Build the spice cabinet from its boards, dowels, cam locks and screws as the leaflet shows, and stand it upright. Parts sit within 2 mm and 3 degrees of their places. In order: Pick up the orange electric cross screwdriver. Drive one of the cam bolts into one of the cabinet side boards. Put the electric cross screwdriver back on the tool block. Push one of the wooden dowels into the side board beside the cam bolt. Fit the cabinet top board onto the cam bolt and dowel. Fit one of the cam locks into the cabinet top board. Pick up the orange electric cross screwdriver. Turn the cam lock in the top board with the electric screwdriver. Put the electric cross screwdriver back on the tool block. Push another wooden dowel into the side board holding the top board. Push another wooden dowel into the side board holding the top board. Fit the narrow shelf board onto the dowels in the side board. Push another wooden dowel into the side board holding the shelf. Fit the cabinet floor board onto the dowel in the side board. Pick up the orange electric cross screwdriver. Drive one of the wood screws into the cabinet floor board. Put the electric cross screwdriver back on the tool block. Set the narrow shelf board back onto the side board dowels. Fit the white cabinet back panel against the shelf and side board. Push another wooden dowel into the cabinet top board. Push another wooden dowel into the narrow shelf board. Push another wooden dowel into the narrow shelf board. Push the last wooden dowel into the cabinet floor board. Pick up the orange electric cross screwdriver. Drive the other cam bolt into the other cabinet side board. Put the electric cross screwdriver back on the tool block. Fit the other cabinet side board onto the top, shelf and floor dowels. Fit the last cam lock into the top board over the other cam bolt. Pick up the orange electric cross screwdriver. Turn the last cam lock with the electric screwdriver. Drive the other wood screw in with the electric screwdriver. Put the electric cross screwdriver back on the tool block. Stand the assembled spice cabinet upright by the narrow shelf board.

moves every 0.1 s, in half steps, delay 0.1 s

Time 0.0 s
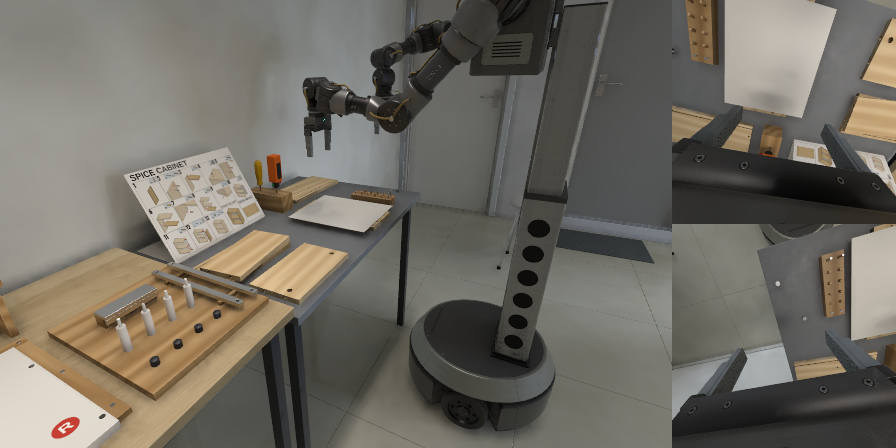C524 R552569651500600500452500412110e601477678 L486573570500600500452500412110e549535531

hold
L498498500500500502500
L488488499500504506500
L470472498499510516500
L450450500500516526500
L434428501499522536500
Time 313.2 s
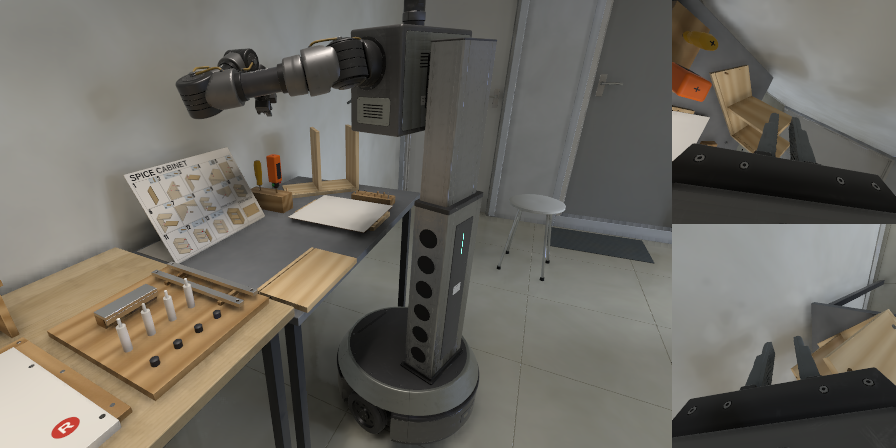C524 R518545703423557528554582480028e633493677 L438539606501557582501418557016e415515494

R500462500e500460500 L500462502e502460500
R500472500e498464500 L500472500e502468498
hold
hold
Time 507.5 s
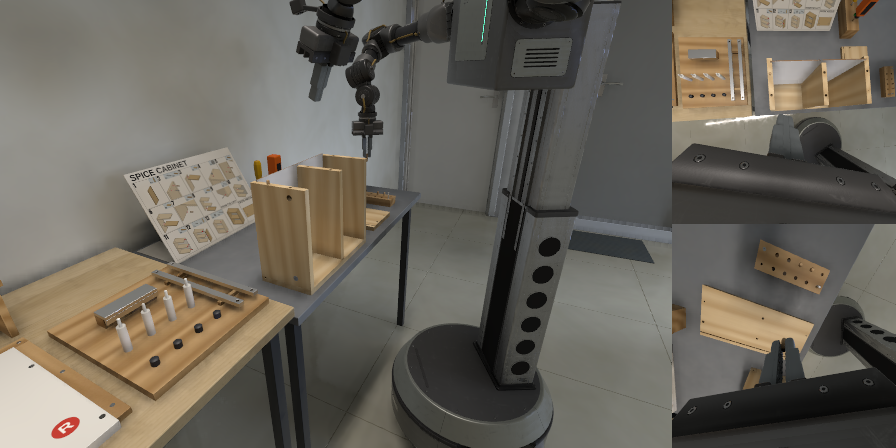C524 R529578583500600499600500507006e542481636 L492517442469590530569500572000e541445368

R474408444502514500500e442420448 Le500498500
R471414436502516498500e439418436
R468422426500516498500e442416426
R465444414500514500500e441432416
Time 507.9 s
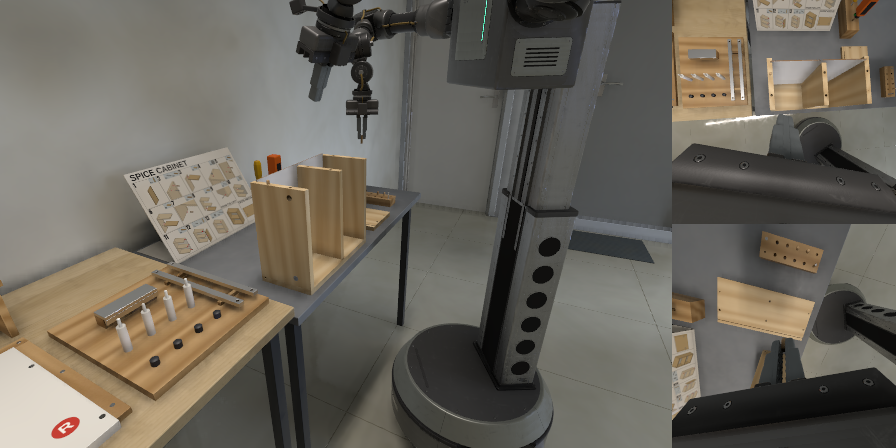C524 R524559572500600500600500496006e531466626 L492517442469590530569500572000e540444368

R465466406500514500500e443458408
R462484397500514500500e442480400
R462494395500514500500e446494398
R464500394498514500500e454500401
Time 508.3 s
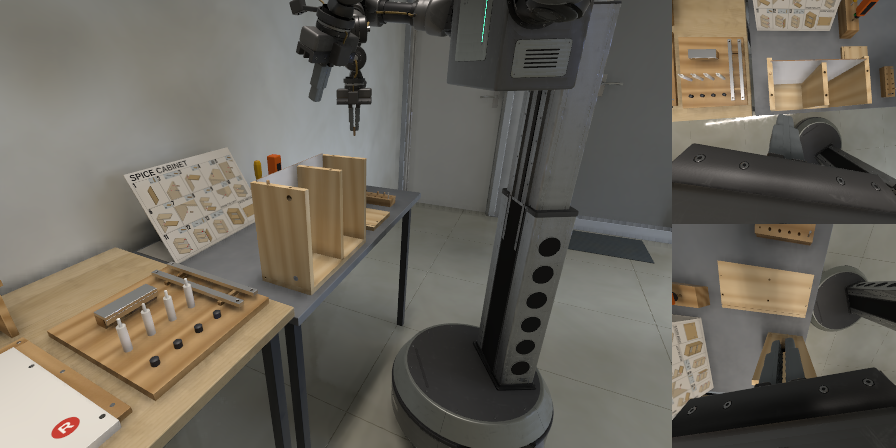C524 R516551553500600500599500485006e519456607 L492517442469590530569500572000e541445368

R464500394498514500500
R464500394500514500500
R464498394500514500500
R464500396498514502500
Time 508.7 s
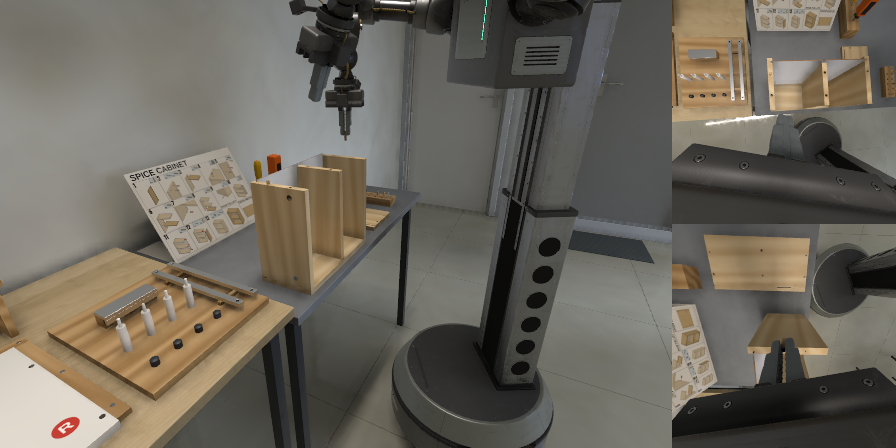C524 R508551531500600500597500475006e511457586 L492517442469590530569500572000e540444368

R464500396498514502500
R464500394500514502500e494502394
R464500396500514500500e500502394
R464500396500514500500e506504395
